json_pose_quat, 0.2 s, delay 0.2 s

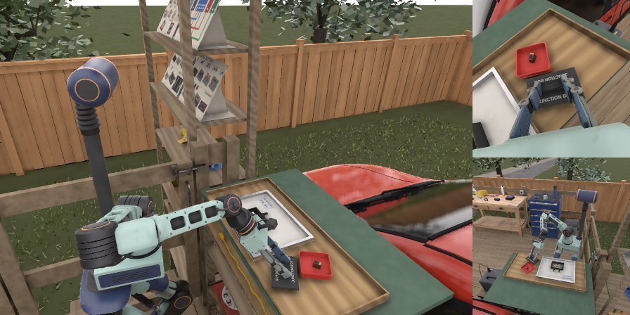R 471 -272 920, 60 -24 -76, -36 -93 0, 49. Camera 119 -931 1678, 25 85 -46, 96 -27 1
{"arm": {"position": [0.471, -0.272, 0.920], "rotation": [0.065, 0.923, -0.173, 0.339], "gripper": 0.049}}

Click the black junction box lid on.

{"arm": {"position": [0.471, -0.209, 0.957], "rotation": [0.045, 0.932, -0.115, 0.340], "gripper": 0.039}}
